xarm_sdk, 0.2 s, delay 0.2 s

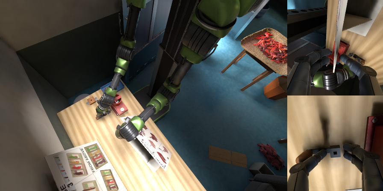R 555 7 821, 0 0 -100, -100 -1 0, 38, tips 0 -28 146, 12 27 147, -12 27 146. L 478 221 1052, -41 -45 -79, 86 9 -50, 23, tips 0 21 146, 12 -20 146, -12 -19 146. Base. Camera 568 428 1963, -30 -30 -91, -81 59 8
right.set_servo_cartesian([555.0, 7.3, 820.9, 179.9, -0.1, -89.6])
right.set_gripper_position(256)
right.move_thumb(0.0, -28.3, 145.5)
right.move_index(11.5, 26.9, 146.7)
right.move_middle(-11.5, 26.8, 146.4)
left.set_servo_cartesian([477.6, 221.4, 1052.0, -147.7, 20.7, 108.2])
left.set_gripper_position(156)
left.move_thumb(0.0, 20.7, 145.6)
left.move_index(11.5, -19.5, 146.4)
left.move_middle(-11.5, -19.5, 146.4)
base.move(0.0, 0.0, 0.0)

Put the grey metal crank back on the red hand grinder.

right.set_servo_cartesian([555.1, 7.3, 820.7, 179.9, -0.1, -89.6])
right.set_gripper_position(162)
right.move_thumb(0.0, -20.5, 145.5)
right.move_index(11.5, 19.2, 146.7)
right.move_middle(-11.5, 19.1, 146.4)
left.set_servo_cartesian([477.6, 221.6, 1051.7, -147.7, 20.7, 108.2])
left.set_gripper_position(62)
left.move_thumb(0.0, 12.1, 145.6)
left.move_index(11.5, -13.5, 146.4)
left.move_middle(-11.5, -11.9, 146.4)
base.move(0.0, 0.1, 0.0)
